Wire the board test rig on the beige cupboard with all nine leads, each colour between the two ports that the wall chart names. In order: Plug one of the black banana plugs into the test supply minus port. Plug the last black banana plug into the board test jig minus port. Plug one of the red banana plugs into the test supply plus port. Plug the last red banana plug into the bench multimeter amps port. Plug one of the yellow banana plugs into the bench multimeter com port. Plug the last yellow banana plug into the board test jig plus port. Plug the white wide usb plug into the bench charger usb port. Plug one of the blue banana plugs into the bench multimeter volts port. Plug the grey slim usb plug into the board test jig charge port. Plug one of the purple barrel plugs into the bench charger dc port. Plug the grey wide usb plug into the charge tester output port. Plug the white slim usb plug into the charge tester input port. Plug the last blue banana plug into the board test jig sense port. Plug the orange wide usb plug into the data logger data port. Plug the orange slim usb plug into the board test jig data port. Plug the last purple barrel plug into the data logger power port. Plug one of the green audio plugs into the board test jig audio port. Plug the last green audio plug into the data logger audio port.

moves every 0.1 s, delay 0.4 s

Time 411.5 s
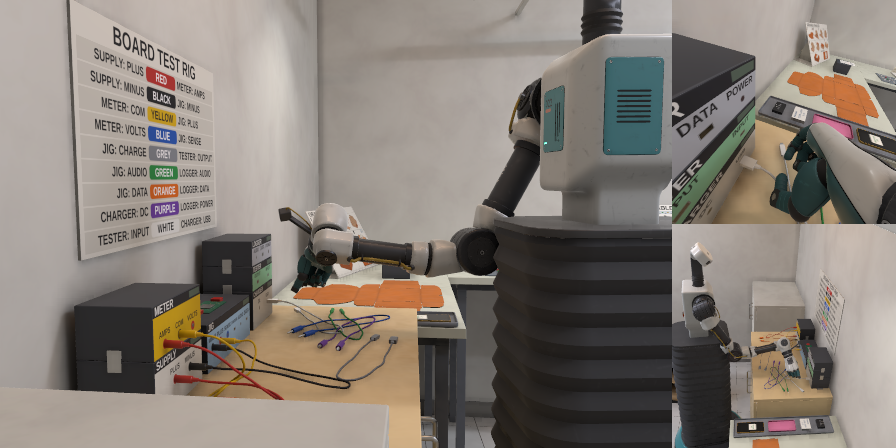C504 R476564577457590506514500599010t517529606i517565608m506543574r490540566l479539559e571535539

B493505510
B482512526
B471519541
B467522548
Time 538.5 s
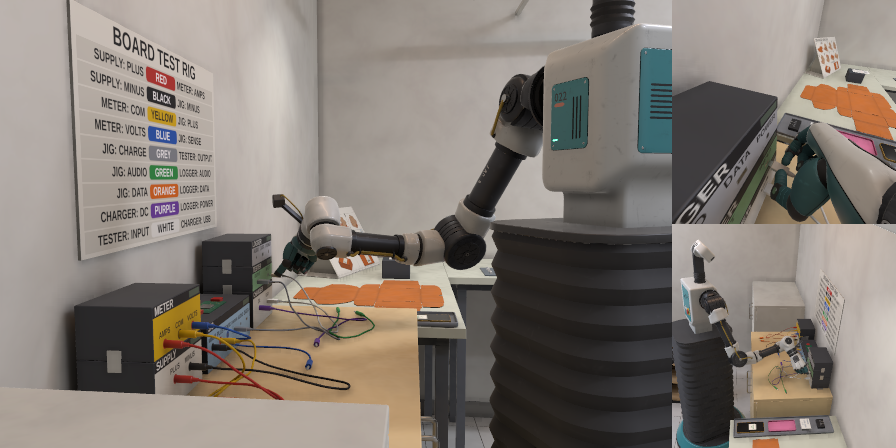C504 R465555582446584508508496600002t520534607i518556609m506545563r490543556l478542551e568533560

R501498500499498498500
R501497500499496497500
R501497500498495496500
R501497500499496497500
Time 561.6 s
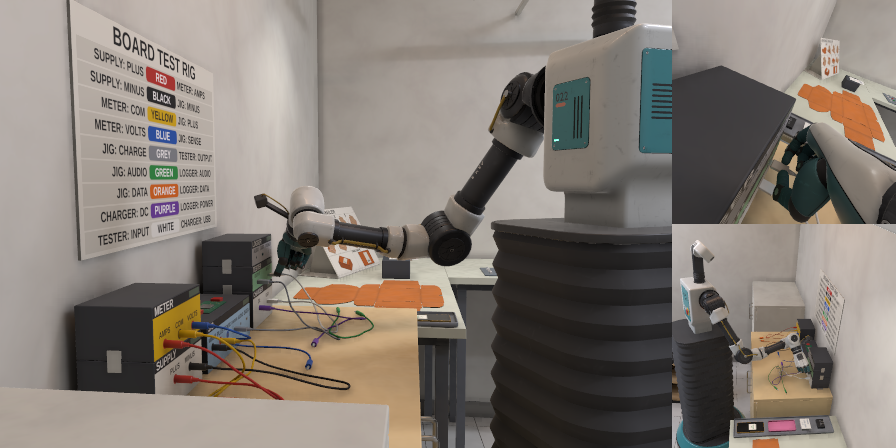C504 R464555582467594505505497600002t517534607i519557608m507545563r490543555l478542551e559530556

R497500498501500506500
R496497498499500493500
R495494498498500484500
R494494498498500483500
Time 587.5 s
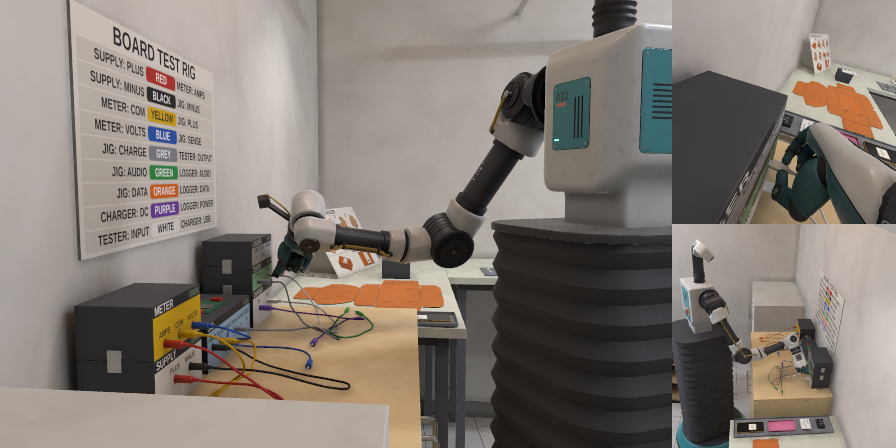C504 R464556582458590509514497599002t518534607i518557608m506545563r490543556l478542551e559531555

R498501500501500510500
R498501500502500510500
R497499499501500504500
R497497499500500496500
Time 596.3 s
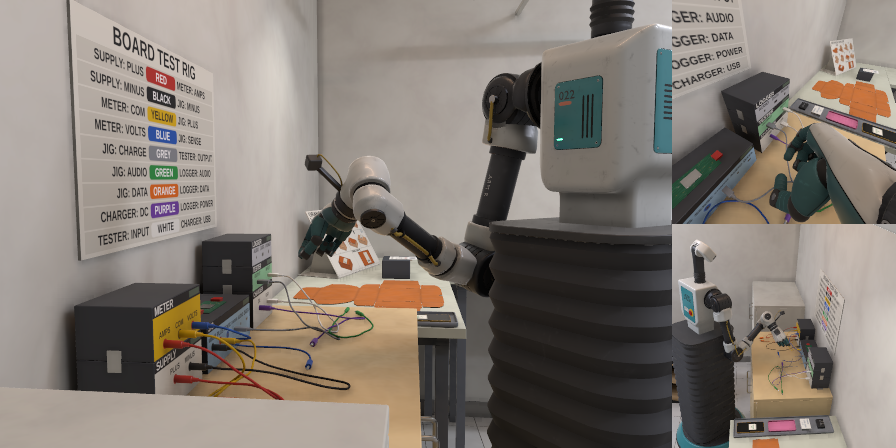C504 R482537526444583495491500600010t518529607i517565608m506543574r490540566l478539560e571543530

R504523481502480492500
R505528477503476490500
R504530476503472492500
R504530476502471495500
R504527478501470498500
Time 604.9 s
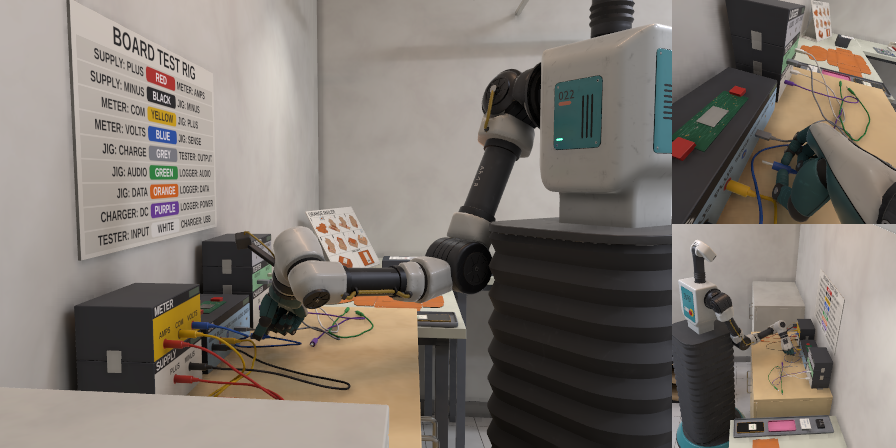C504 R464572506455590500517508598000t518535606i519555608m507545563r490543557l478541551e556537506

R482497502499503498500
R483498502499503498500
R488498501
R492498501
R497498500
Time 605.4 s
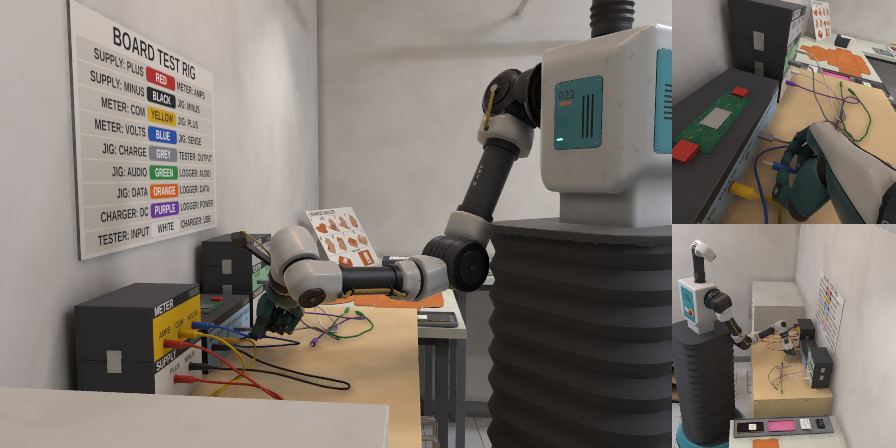C504 R461572506456590501519508598000t518535606i519555608m507545563r490543557l478541551e553536506

Rt501505498i501495497
Rt501506498i501494497
Rt501507497i501493496r500500499
Rt501508496i501492495m500500499
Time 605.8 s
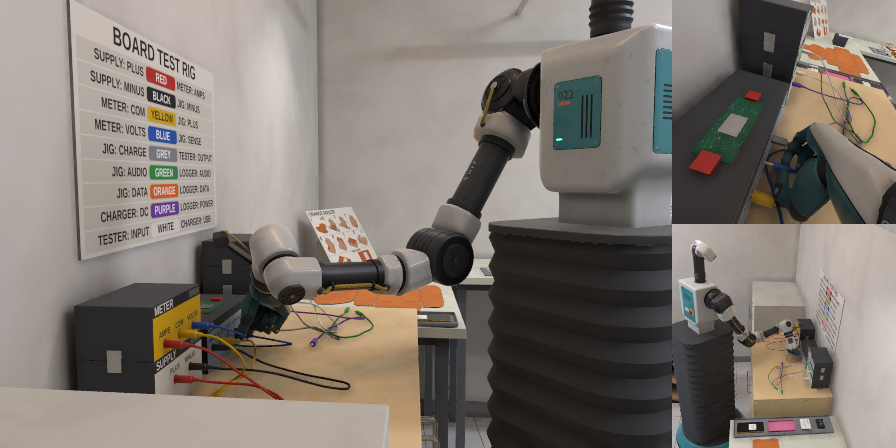C504 R456572507458591501521509597000t517535606i519555608m507545563r490543557l478541551e547533505

Rt502513493i502487492m500499500
Rt503519488i503482487r500500501
Rt503520488i504481487r500501500
hold
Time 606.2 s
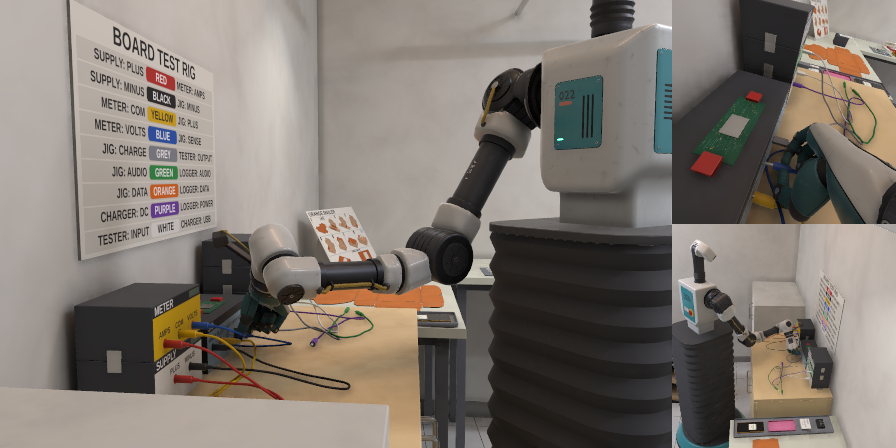C504 R456572507458591501521509597000t517535606i519555608m507545563r490543557l478541551e546532505

R499499500m500501499
R498499500t503521487i504481486
R496499500
R496499500
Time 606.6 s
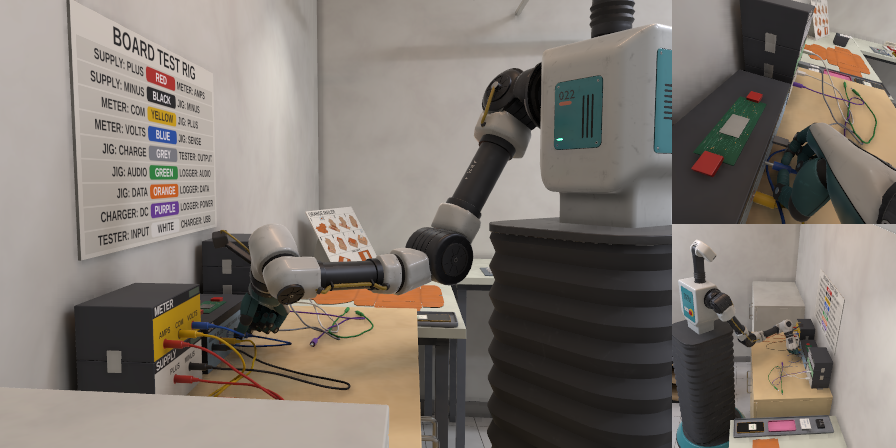C504 R455572507458591501521509597000t517536606i519555608m507544563r490543557l478541551e546532505

R495499500
R494499500
R492498500
R492498500
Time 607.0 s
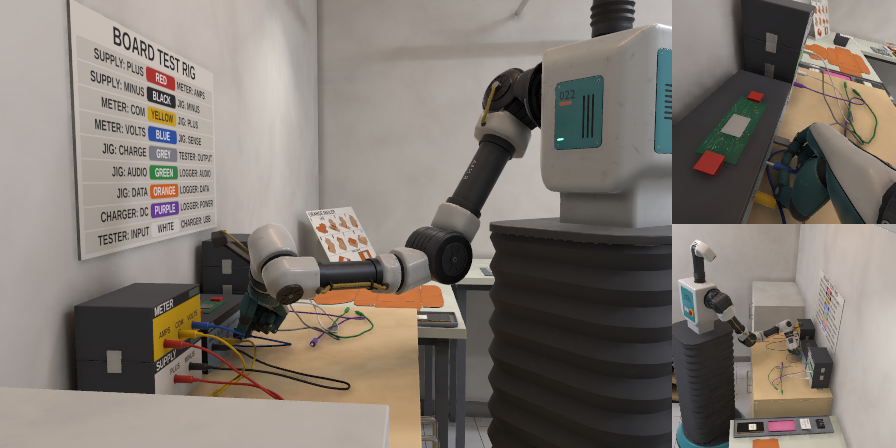C504 R455572507458591501521509597000t517536606i519555609m507545562r490543556l478541551e546532505

R493498500
R493497499
R493498499
R493500499
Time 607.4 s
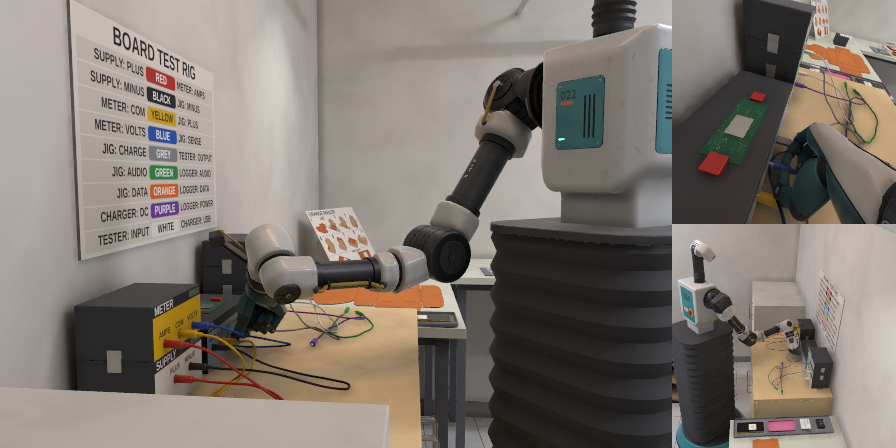C504 R454572507458591501521509597000t517536606i519555609m507545562r490543556l478541551e544531505

R493500500
hold
R493499500
hold
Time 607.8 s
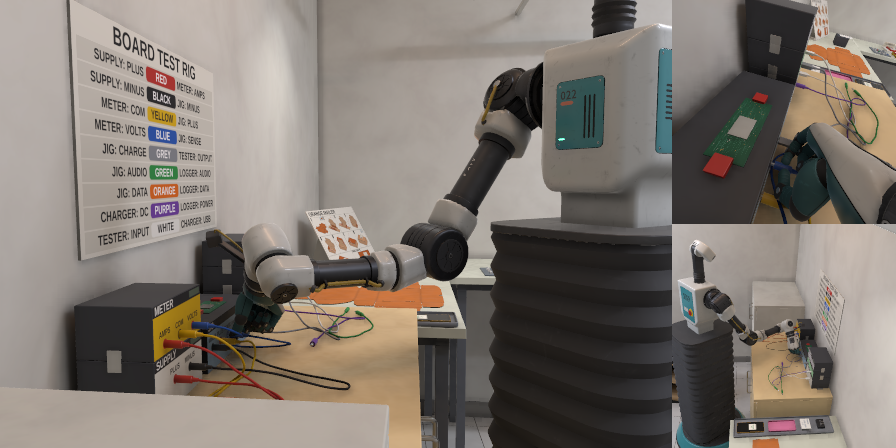C504 R453571507459591501522509597000t516536606i519555609m507545562r490543556l478541551e543530504

hold
R494499500
hold
hold
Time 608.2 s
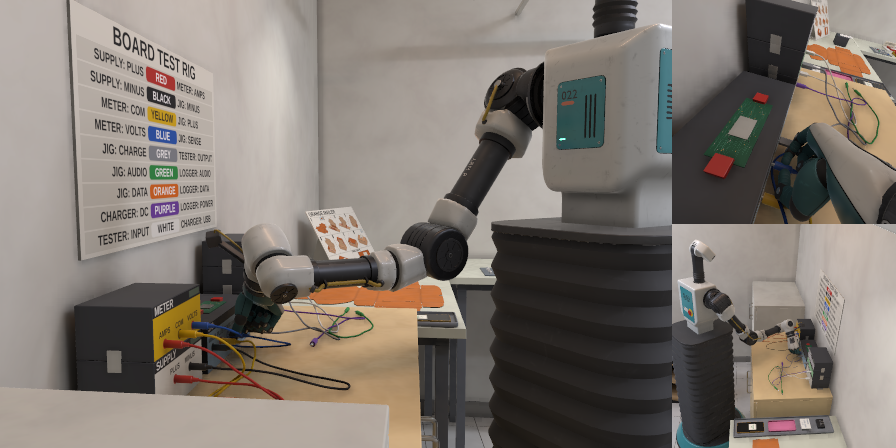C504 R453572507458591501522509597000t515537606i519556609m507545562r490543556l478541551e543530504

R497499500
R499498500
R501498499
R503498499
R504498499
R505499499
Rt504517490i504483488r500500499
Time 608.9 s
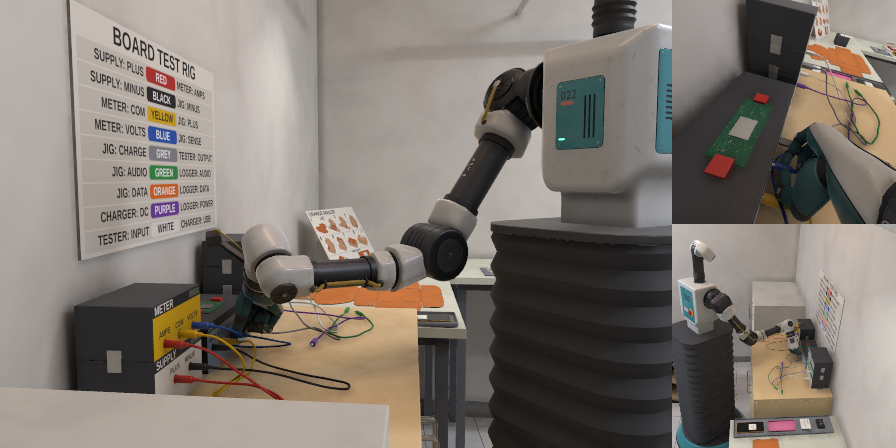C504 R453571507458591501521509597000t515536606i519555609m507545562r490543556l478541551e543531505

R505499499t503512494i503487492m500500499l500501499
R504498499t502510495i502489494
Rt502512493i503487492
Rt502515492i503486491m500500501
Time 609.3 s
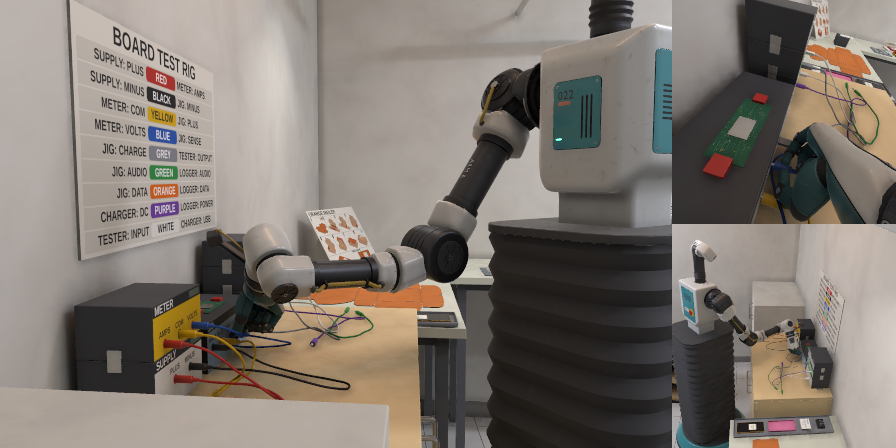C504 R453571507458591501521509597000t516536606i519555609m507545562r490543556l478541551e544531505

Rt503517490i504484489l501500501
Rt503519489i504482488
Rt503520487i504481486
Rt503521486i505480485
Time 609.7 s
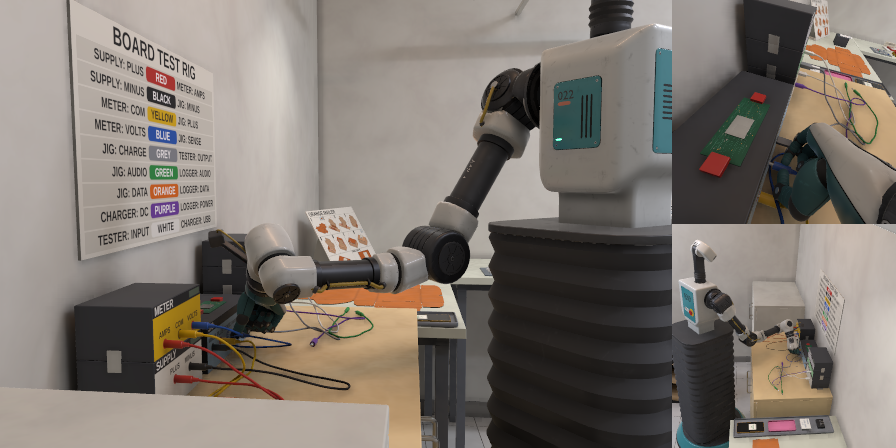C504 R454571507458591501521509597000t517536607i519555609m507545562r490543555l478542550e545532505

hold
hold
R504498499t503519489i504482487
R506498499t503517490i504484489
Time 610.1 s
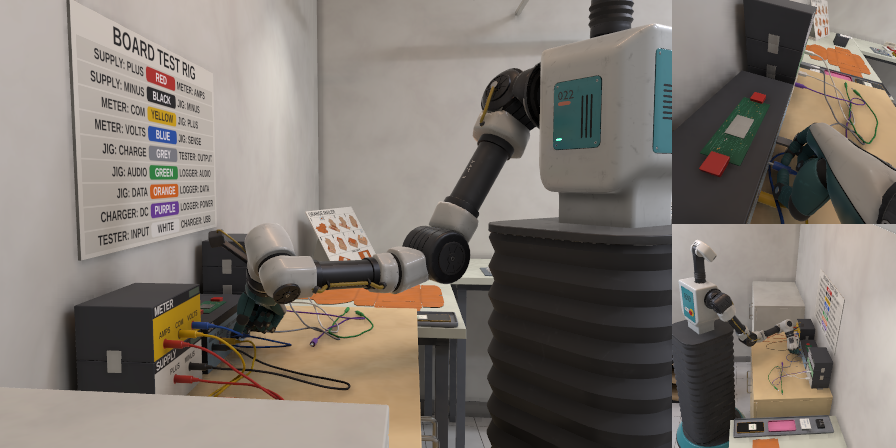C504 R454571507458591501521509597000t517536607i519555609m507545563r490543556l478542551e545532505

R508498499t502515491i503485490
R509498499t502514492i503486491
R509498498t502512494i503488493
R510498498t501508496i501492495
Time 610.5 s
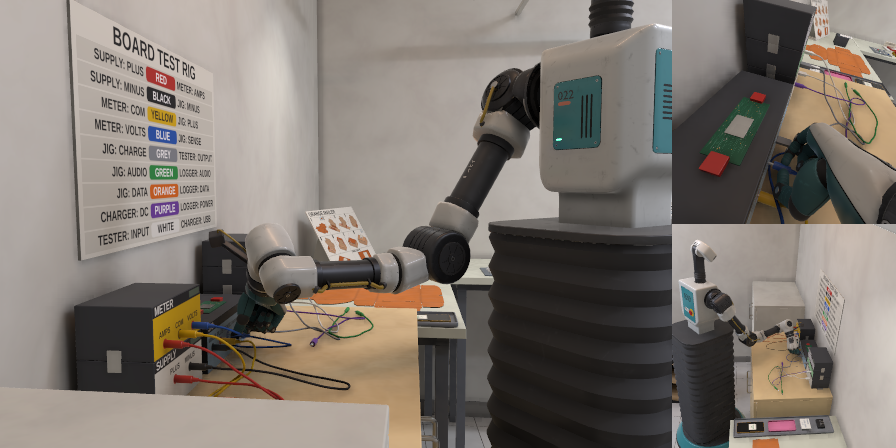C504 R454571507458591501521509597000t517536607i519555609m507545563r490543556l478542551e545532505

R513498498t501506497i501493496
R515498498
R519497498502494497500
R522496497504487494500
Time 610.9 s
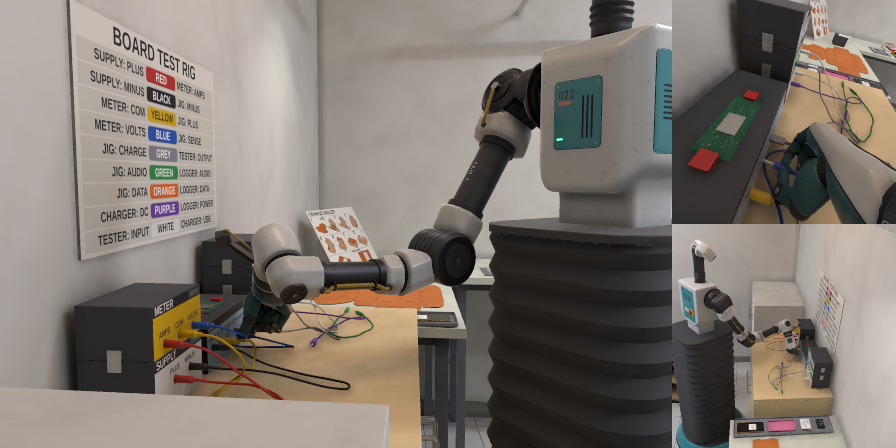C504 R457572506458591501521509597000t517536607i518555609m507545563r490543556l478542551e548533505

R525493496505479492500
R527492494505474493500r500500501l500499500
R525489493504470494500
R521487491504468496500
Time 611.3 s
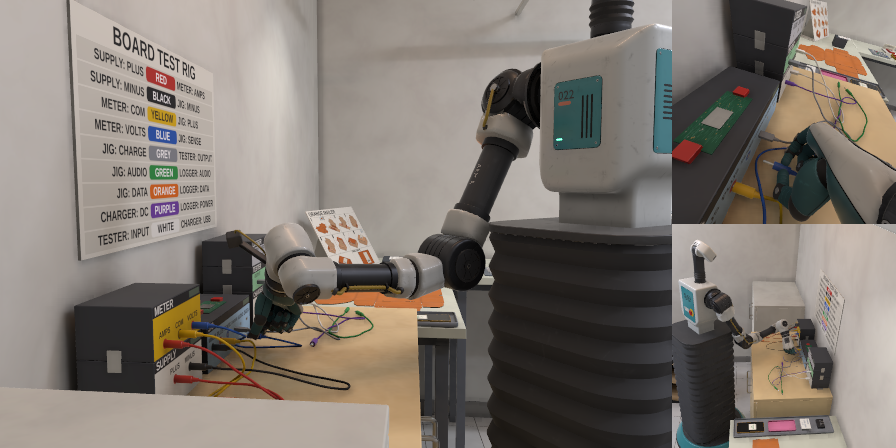C504 R463571506460592500517507598000t517535607i518555609m507545563r490543556l478542551e552535505

R515484491503468497500
R512484490502468497500i501494496
R509484490501469498500
R508485490501468498500m500499501l501500501
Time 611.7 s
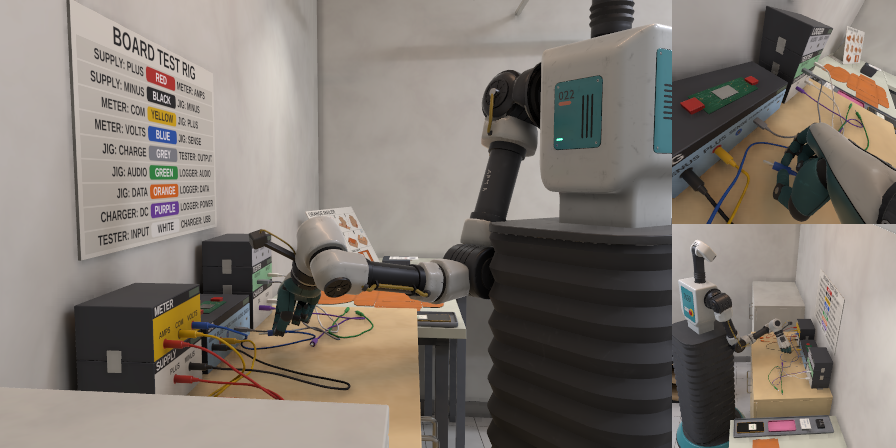C504 R472569503470595494484501599000t517535607i518555609m507545563r490543556l478542551e564540507

R507486490501468500500
R507485490500468500500
R508484489499468501500
R508483488498468501500
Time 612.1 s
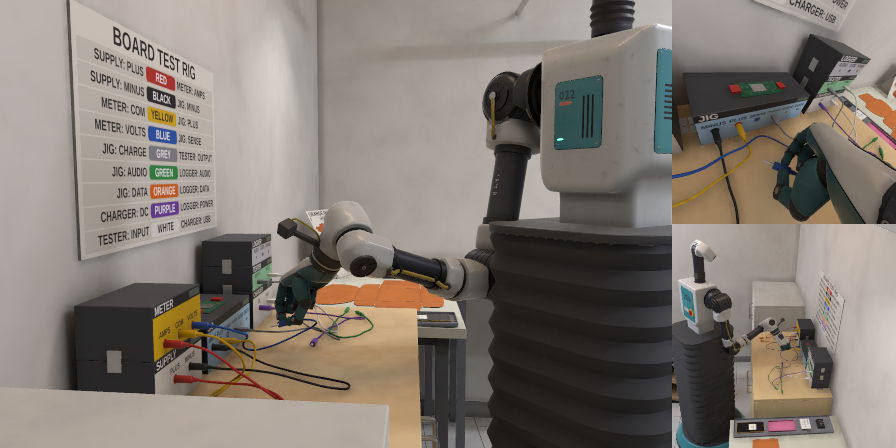C504 R477563499477596485445500584000t517535607i518555609m507545563r490543557l478541551e573543510

R509481487498468501500
R511478485499468500500t501507497i501493496
R514472481503469499500t502508496i502492495r500500499
R515467476506471499500t501509496i502491495m500501499l500500499
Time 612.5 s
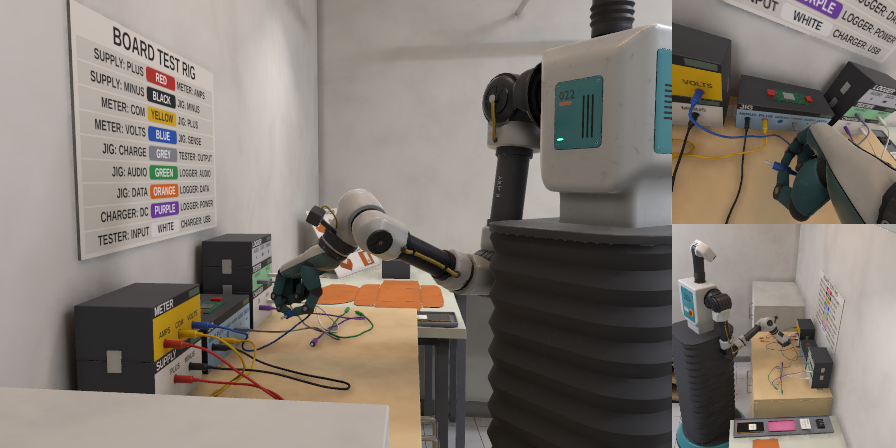C504 R480558495485596477416500554000t517535607i518555609m507544564r490543557l479541552e577544516

R513459468505477499500t501510495i502490494
R509454462501483500500t502511494i502489493
R502452459493491500500t502510495i502490494
R495453460487496500500t501507497i501493496
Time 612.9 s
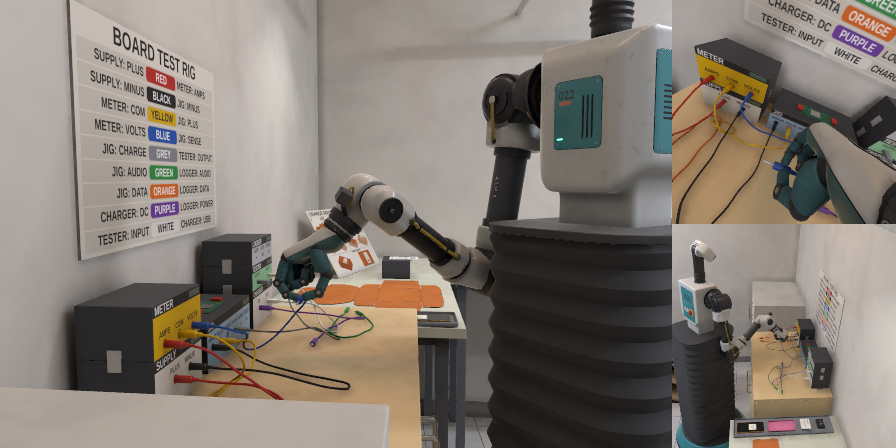C504 R484549490496596474401500516000t517535607i519555609m507544564r490543557l479541552e576544523

R491454461485499499500t501506497
R490458464486500499500
R491482483491503499500m500500501l500500501
R492509505495507500500
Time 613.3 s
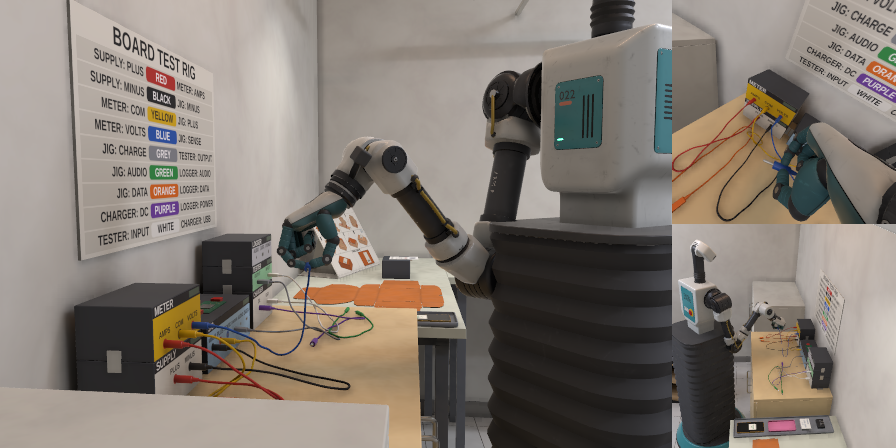C504 R487533476501596472400500496000t518535607i520555609m507545563r490543556l478541551e569541506

R495533526498512500500t501507497
R498542536499514501500
R500547541500512500500
R500548541500510501500
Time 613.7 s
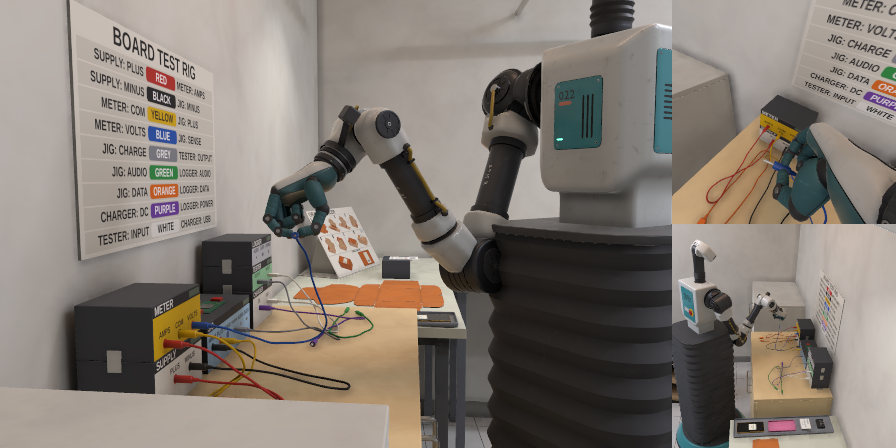C504 R483522465501591458400500498000t517535607i519555609m507545563r490543556l478541551e561536495

R500548540500513500500
R500547538500519500500
R499542534501525500500
R497537530502528500500
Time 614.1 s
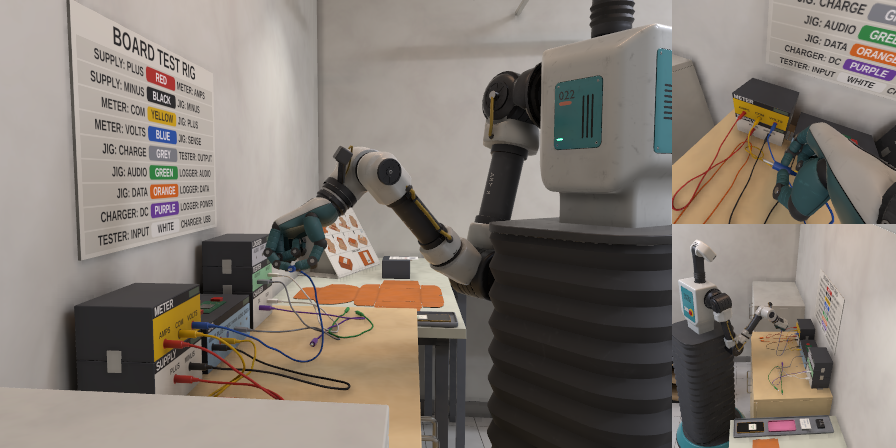C504 R481538479494590457401500514000t517535607i518555609m507545563r490543556l478541551e568542513

R494529522503530499500t501508497i502492496
R491523517503532499500t501509496i502491495
R488516511502533499500t501510495m500500499l501500500
R487512508502532499500t501511494i501489493
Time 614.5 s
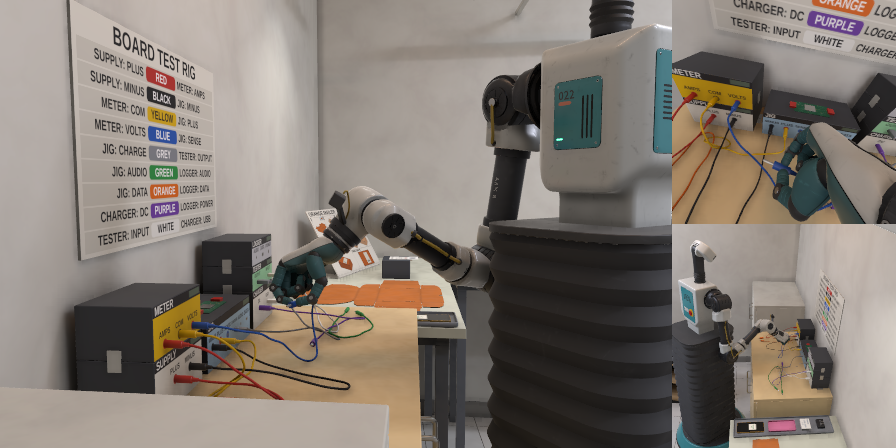C504 R480555493484590460408501538000t517535607i518555609m507545563r490543556l478541551e579544531

R487509506501532499500t501512494
R487507505500532499500
R487506504499533500500t502509495i494492495l500500499
R487506504498532500500t504506496i494495497
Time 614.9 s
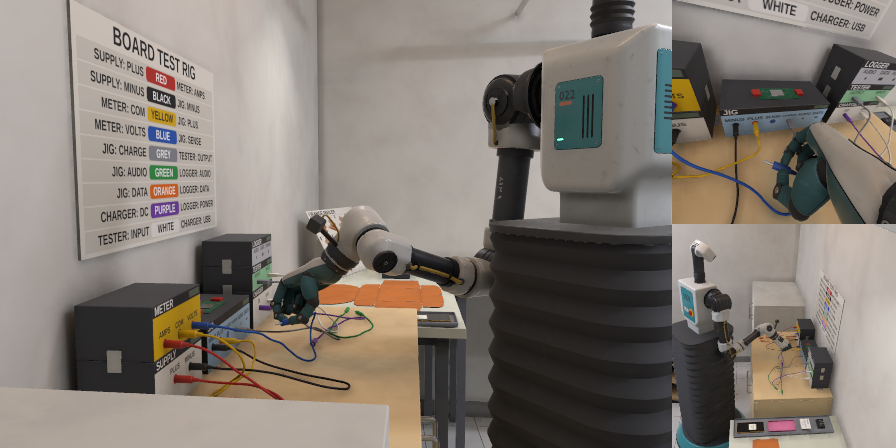C504 R476564500471591471430500572000t517536607i520555609m507545563r490543556l478541551e581544524

R488506504497532501500
R488506504497531501500t504508496i501494496
R488506504497529500500t502507497i501495497m500500501l500500501
R489505504497526500500
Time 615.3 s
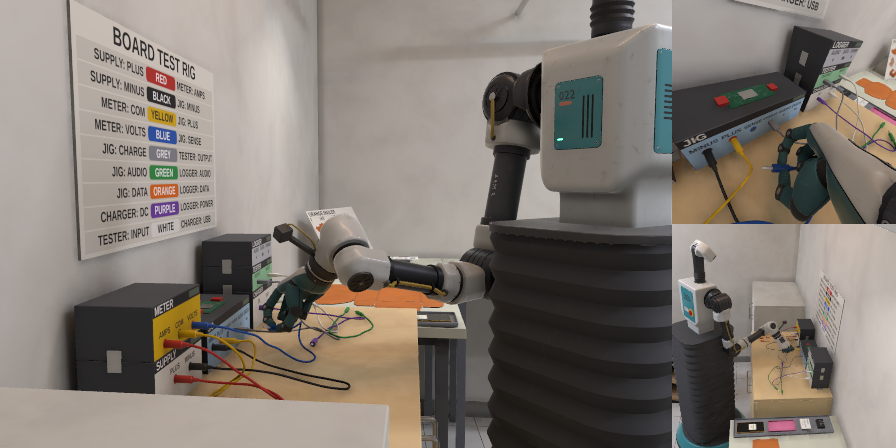C504 R471567503462591485465501594000t515536607i522554609m507545563r490543556l478541551e572543514

R491503503497520500500
R494502502498514500500
R498500501499508500500
hold
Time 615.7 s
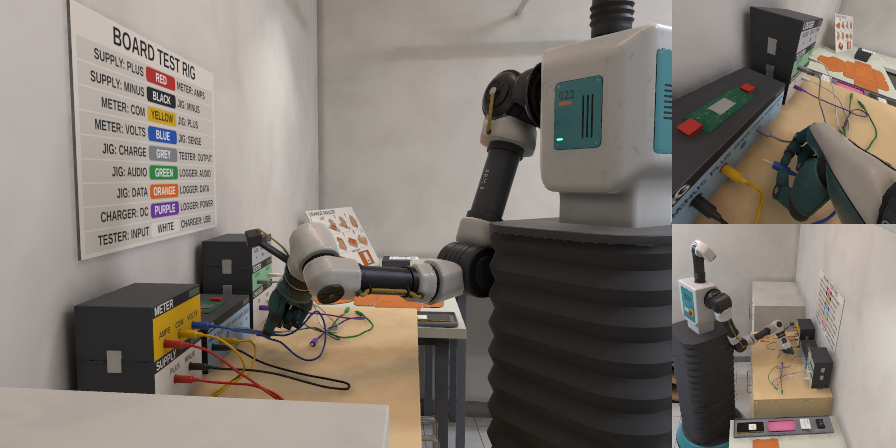C504 R466570505458591497504505600000t518535607i519555609m507545563r490543556l478541551e561539508

hold
hold
hold
R494498500499496496500
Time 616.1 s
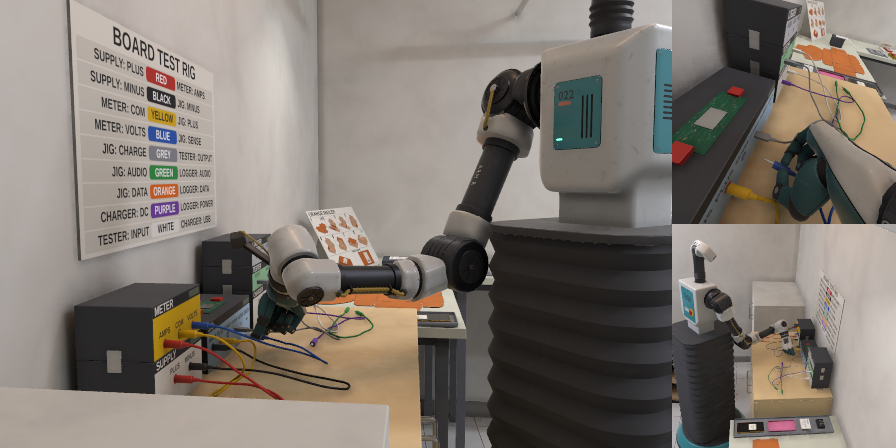C504 R463572506458591502521508597000t518535607i519555609m507545563r490543556l478541551e554536505

R487497501498492493500
R482496503497491491500
R483498503498492492500
R486497502499495495500
R491498500
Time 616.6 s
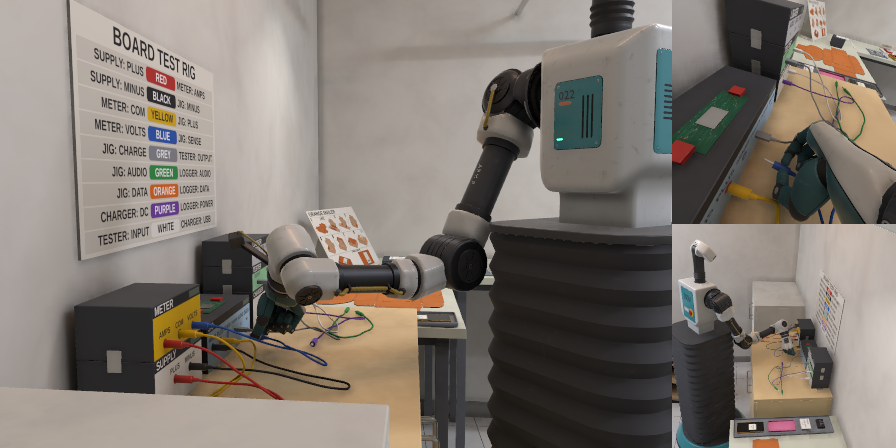C504 R462572506460592501519508598000t518535607i519555609m507545563r490543556l478541551e553536505

R496498500
R498497500500500500500t502507497i502493496
Rt502508496i502492495
Rt502509496i502491495m500500499
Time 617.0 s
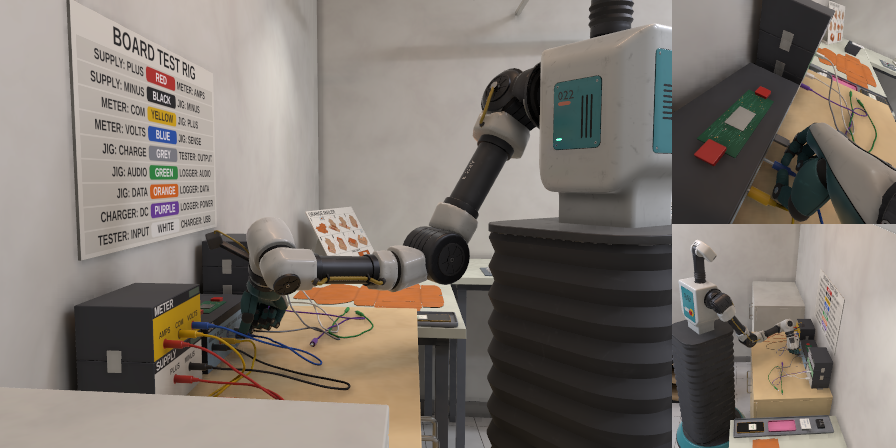C504 R456572507469595495511509599000t517535607i519555609m507545563r490543556l478541551e545532507

Rl501500500
Rt501507497i500493496
Rt501508496i500491495
Rt501509495i500491494
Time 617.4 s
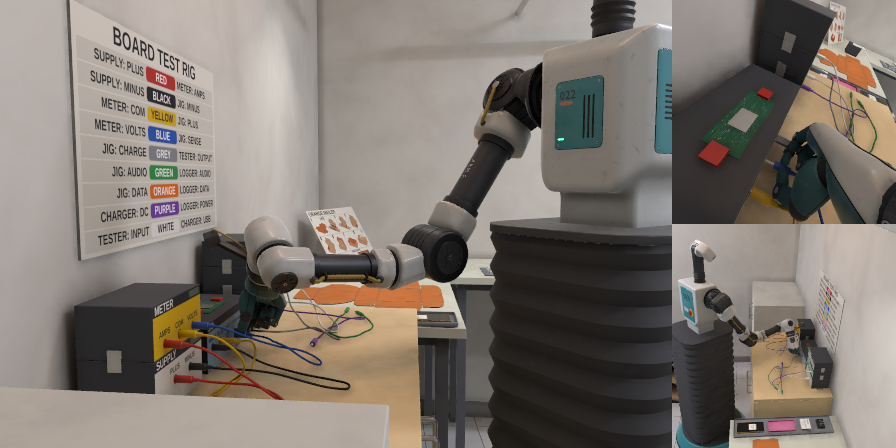C504 R456571507470595495511509599000t518535607i520555609m507545563r490543556l478541551e544531507

Rt501506497i501494496
hold
Rt501508497i501493496m500500501
Rt502511495i502490494r500500501
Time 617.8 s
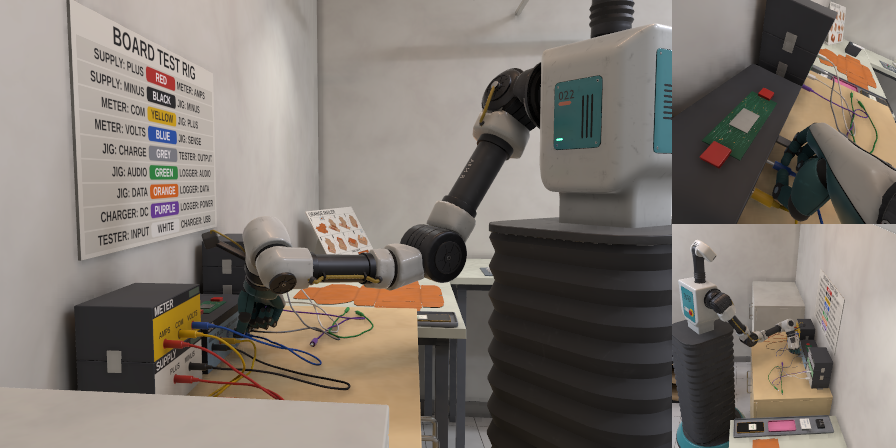C504 R455571507470595495511509599000t518535607i519555609m507545563r490543556l478541551e544531507

hold
Rt502511494i503489493r499500500
hold
R499499500
R498500500
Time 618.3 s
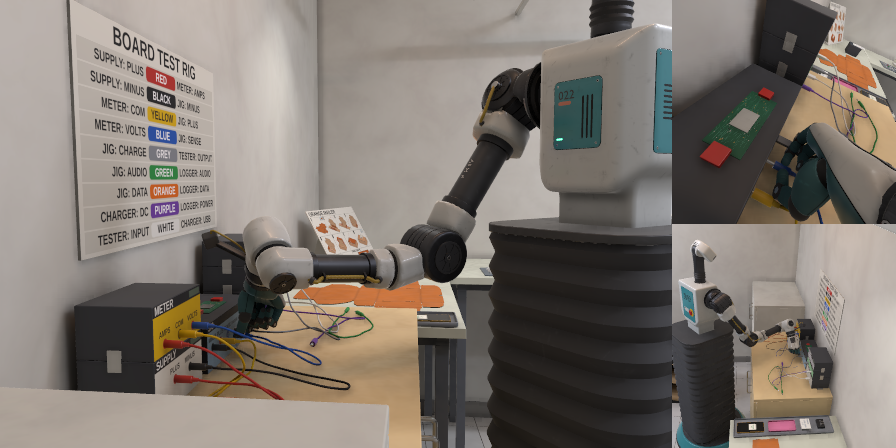C504 R455571507470595495511509599000t518535607i518555609m507545563r490543556l478541551e544531507

R496499500
R495499500t502514493i503487492m500500499r500500499
R494498500t502515492i503485491
R493498500t503517490i504484489
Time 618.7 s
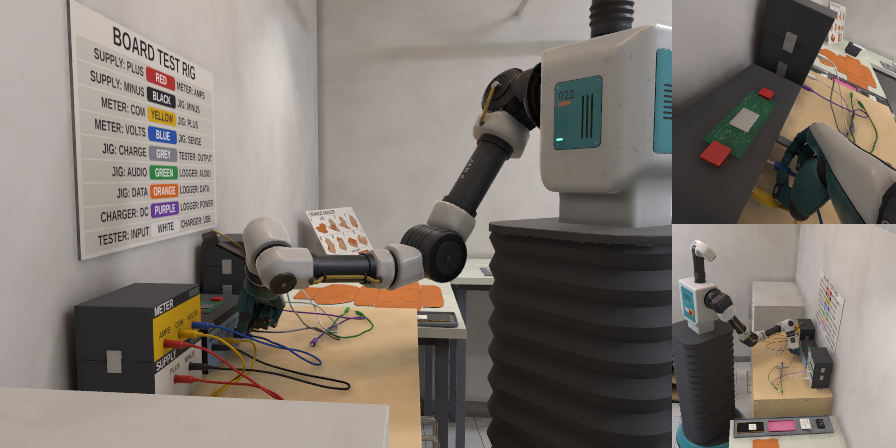C504 R455571507470595495511508599000t518535607i518555609m507545563r489543556l478541551e544531506

R493497499t503519488i504482487
R493497499t504521487i505481486
R494496499i505480485
R493496499
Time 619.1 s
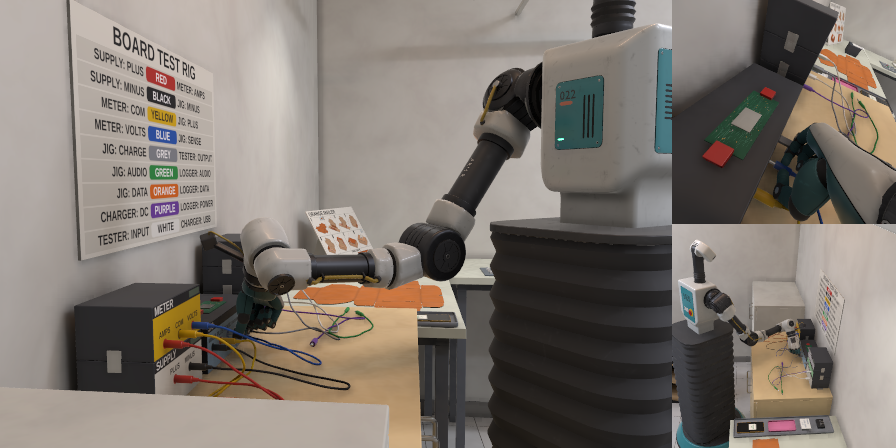C504 R455572507470595495511508599000t517536607i519555609m507545563r489543556l478541551e543531506

R493498499
R493500499
R494499499
R494498500
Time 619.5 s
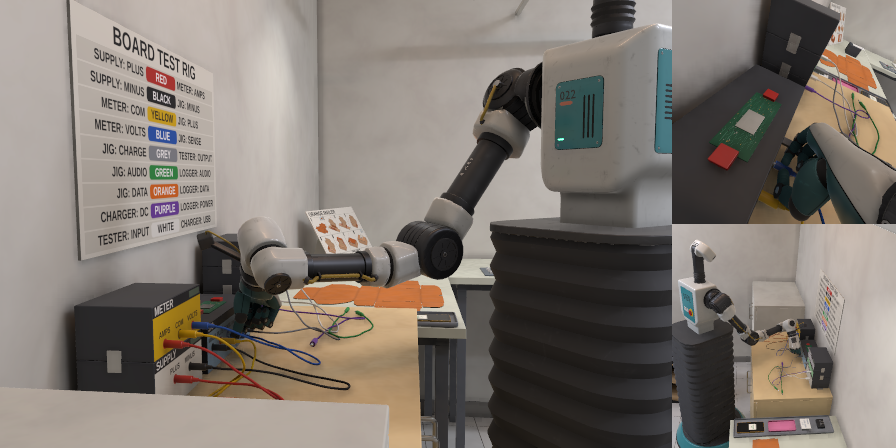C504 R453571507470595495511508599000t517536607i518555609m507545562r490543556l478541551e542530506

hold
hold
hold
R494496501499499496500
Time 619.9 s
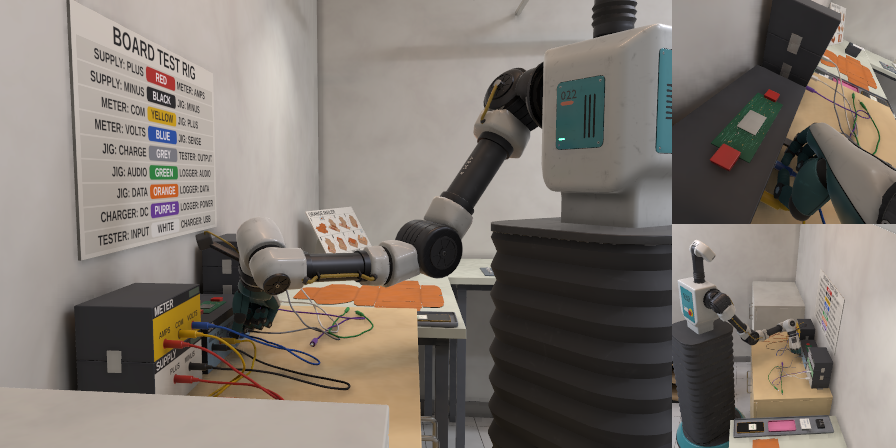C504 R453572507470595496511508599000t516536607i519555609m507545562r490543556l478541551e541529506

R495495502498499493500
R495496502499500497500
R495498501501500506500
R496500501502500512500
R495500501501500512500
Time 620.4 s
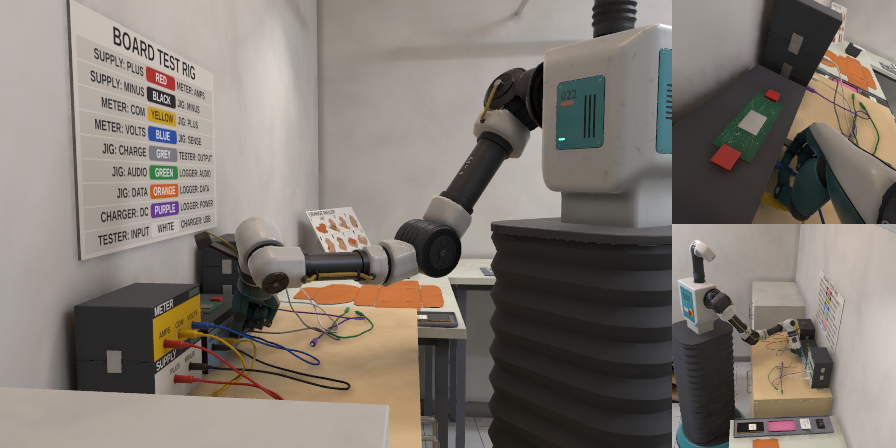C504 R453571507473596495511509599000t516536607i519555609m507545562r490543556l478541551e541529506

R494498501500500502500
R494496501499500492500
hold
R495498501499499499500
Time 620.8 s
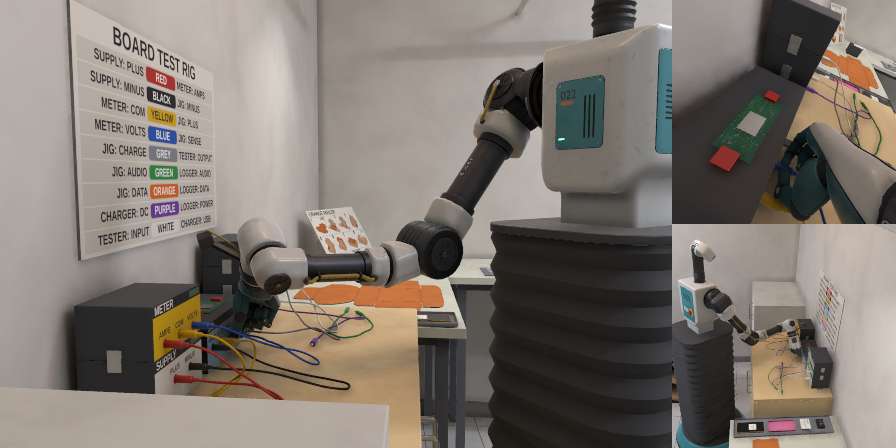C504 R453571507467594496511508599000t516536607i519555609m507545562r490543556l478541551e542530506

hold
R497498501500500503500
hold
hold
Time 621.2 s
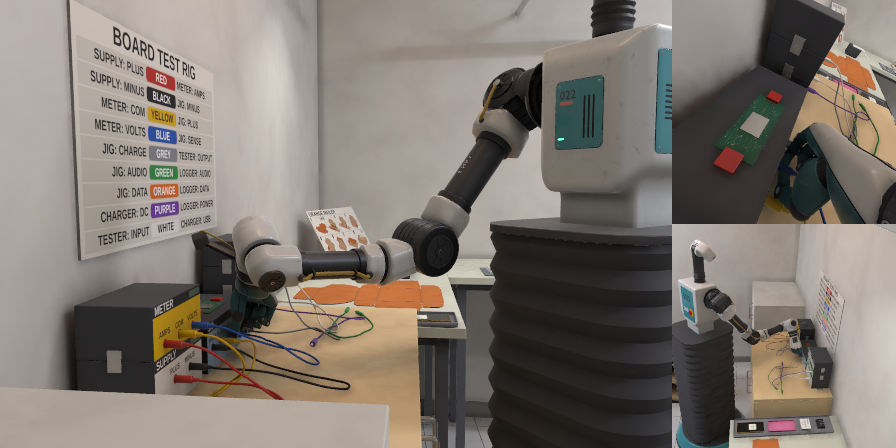C504 R452571507473596495511508599000t516536607i519555609m507545562r490543556l478541551e540528506

R499498501t504517490i504484489
R501498501500500500500t501506497i501494497
R502498500t500499500i500501500
Rt500497500i500503500
R502498500t500495501i499505500
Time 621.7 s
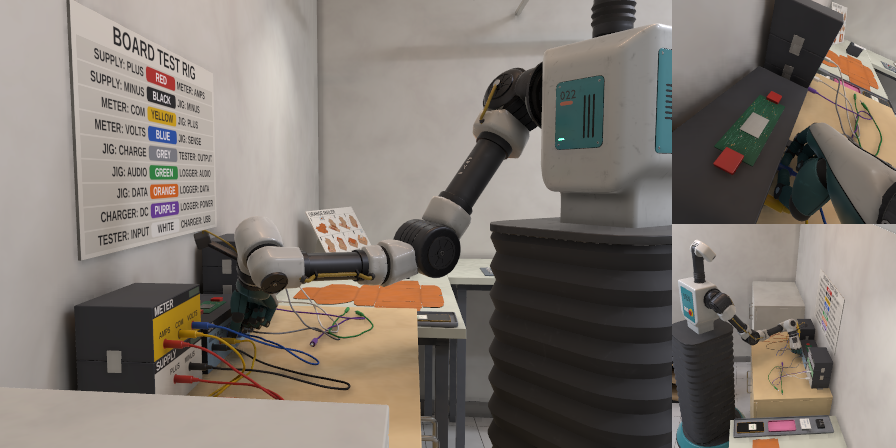C504 R452571508470595495511509599000t516536607i519555609m507545562r490543556l478541551e541529506

R502497501t499489500i498515499m500499505r500498503l500500503
R503493501t500489500i498516499m500498507r501497504l500499503
R505490501t501495500i498516498m499499508r500499505l501498506
R508487501t501501499i498512499m499500506r500499503
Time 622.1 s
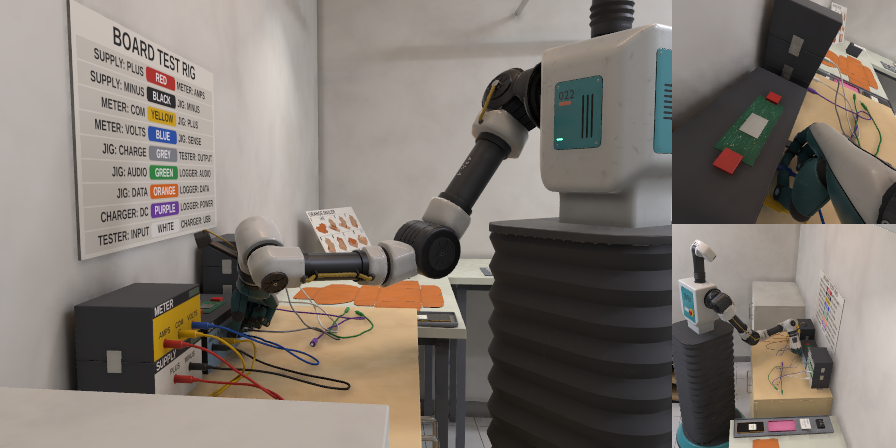C504 R452571508470595495511509599001t516534607i519555609m507545562r490543556l478541551e541529506

R512484500i500500501m500500505l500500503
R519484498i500495501m500500503r500500502l500500502
R525485496501499500500r500500502l500500502
R523488494502493502500i500496500
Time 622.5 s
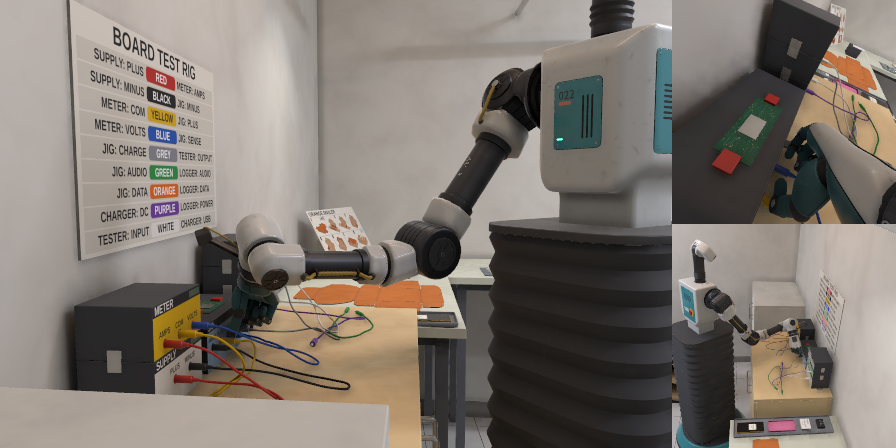C504 R453570508470595495511508599019t516523607i517570607m507543569r490541560l478540555e541530507

R517488492504486505500i500498500r500500502
R514487490505479507500r500500502
R514485488505474509500r500500502
R515484488503471509500
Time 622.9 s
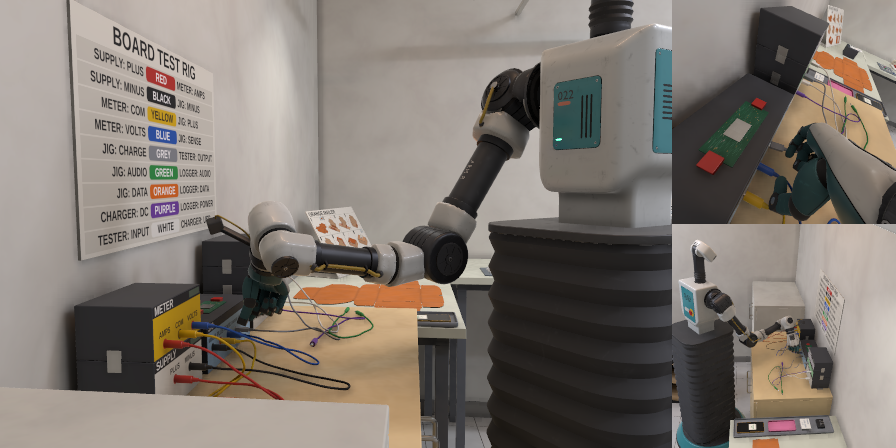C504 R459565508470595495511508599016t517526606i517569608m506544574r490541563l478539558e546533507

R516484488501470508500
R515483488500469505500
R514484488500469503500
R514484487500468502500
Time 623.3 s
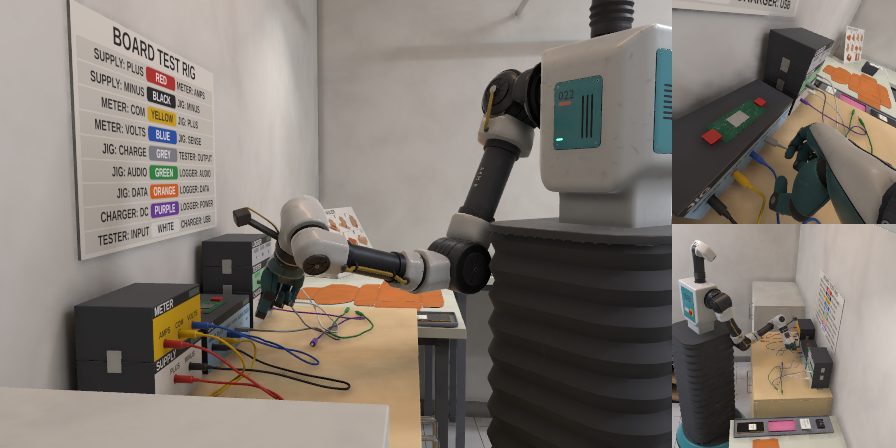C504 R464560504464593492487503599015t517526606i517568608m506544574r490540565l478539559e557538508

R514485487499468501500
R514486485499468500500
R514486483500468500500
R515487479500468500500
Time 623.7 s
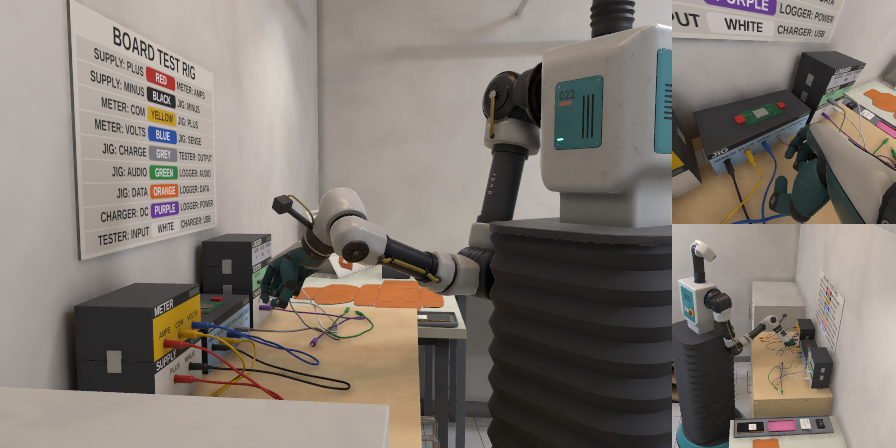C504 R470554499463590478449500586015t517526606i517568608m506544574r490540566l478539559e570542512

R515488475500468500500
R514490472500469500500
R513492468500468500500
R512495466499468500500
